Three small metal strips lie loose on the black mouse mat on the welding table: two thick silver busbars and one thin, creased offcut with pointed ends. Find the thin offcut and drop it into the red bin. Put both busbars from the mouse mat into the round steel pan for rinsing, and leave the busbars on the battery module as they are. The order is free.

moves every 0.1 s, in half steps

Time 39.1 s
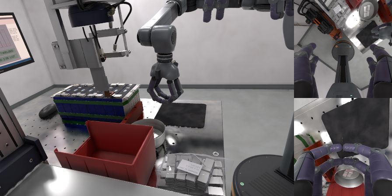C525 R509579414490599503580510440000t522489656i522509655m478508655r478492655e557483504 L556502356500600500457500590151t522588676i522412676m478412676r478588676e639454293

R477442425507492512500t500503499e473470431
R472454419504494510500e475472427
R468462415502492510500e476478421
R464468416503492512500
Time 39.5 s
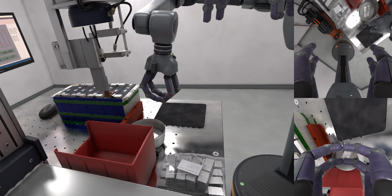C525 R503568396482598506582519446000t522490656i522509655m478508655r478492655e551477488 L555502356500600500457500590151t522588676i522412676m478412676r478588676e639454293

R460474416503492512500
R454480418503492512500
R450484420503492514500
R444486422501492514500
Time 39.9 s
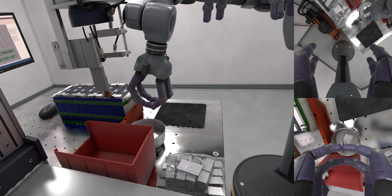C525 R492563378473596508583527451000t522490656i522509655m478508655r478492655e548476469 L555502356500600500457500590151t522588676i522412676m478412676r478588676e639454293

R439492425501492514500
R433498431503492514500
R431500433501492514500
R429504435501492514500
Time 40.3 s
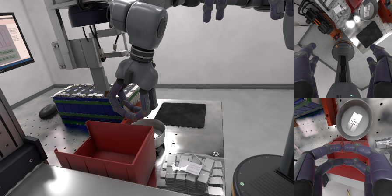C525 R478562361464593508583535457000t522490656i522509655m478508655r478492655e548480449 L555502356500600500457500590151t522588676i522412676m478412676r478588676e639454293

R427506439501492514500
R434508449501494512500
R442508461500496510500
R459504472
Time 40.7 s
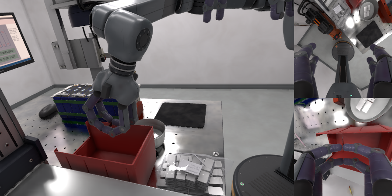C525 R463563350458590507582541461000t522490656i522509655m478508655r478492655e552488430 L555502356500600500457500590151t522588676i522412676m478412676r478588676e639454293

R473502483
R486502493
R494502500
hold
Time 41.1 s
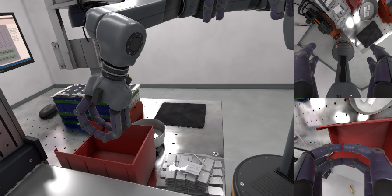C525 R460564347457590507582542461000t522490656i522509655m478508655r478492655e554491424 L555502356500600500457500590151t522588676i522412676m478412676r478588676e639454293

hold
R498522500t500503497i500497499
R496546498
R498560498
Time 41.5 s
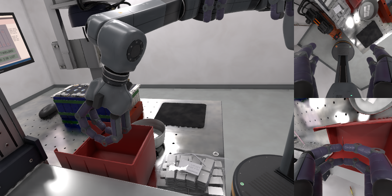C525 R459569347456590507582543461000t522490656i522509656m478508655r478492655e555494423 L556502356500600500457500590151t522588676i522412676m478412676r478588676e639454293

R498560498
R500550500
R500534500
R500516500
